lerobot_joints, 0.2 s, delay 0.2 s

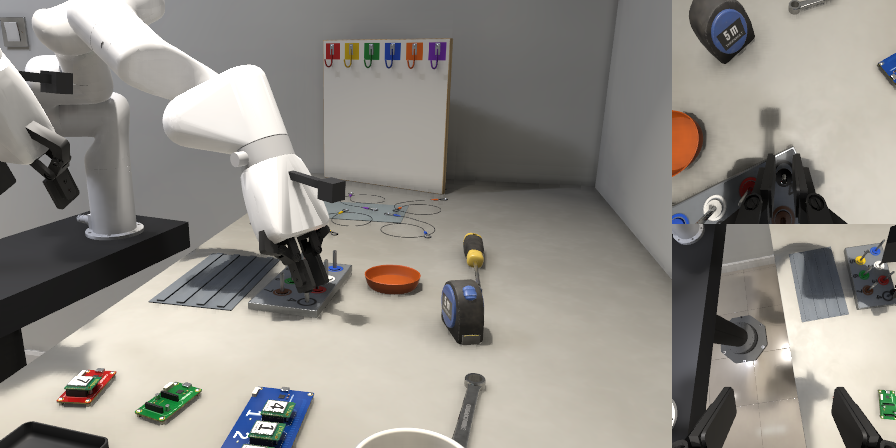R joints 26 -12 -18 129 24 64 -92, 452 -190 189, -6 43 -90, 100 1 -6, 89. L joints 57 47 -37 88 40 29 -14, 703 4 58, 44 -15 -88, -32 -95 0, 17. Camera 1025 -657 336, -38 88 -28, 92 39 0
{"right_j1.pos": 26.1, "right_j2.pos": -12.3, "right_j3.pos": -17.9, "right_j4.pos": 128.9, "right_j5.pos": 24.4, "right_j6.pos": 64.4, "right_j7.pos": -92.2, "right_grip.pos": 100, "left_j1.pos": 57.2, "left_j2.pos": 46.9, "left_j3.pos": -37.3, "left_j4.pos": 87.7, "left_j5.pos": 39.9, "left_j6.pos": 29.1, "left_j7.pos": -14.1, "left_grip.pos": 19}

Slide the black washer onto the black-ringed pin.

{"right_j1.pos": 26.1, "right_j2.pos": -12.2, "right_j3.pos": -17.9, "right_j4.pos": 128.8, "right_j5.pos": 24.4, "right_j6.pos": 64.5, "right_j7.pos": -92.2, "right_grip.pos": 100, "left_j1.pos": 56.3, "left_j2.pos": 48.1, "left_j3.pos": -35.8, "left_j4.pos": 87.8, "left_j5.pos": 40.8, "left_j6.pos": 27.3, "left_j7.pos": -14.8, "left_grip.pos": 17}
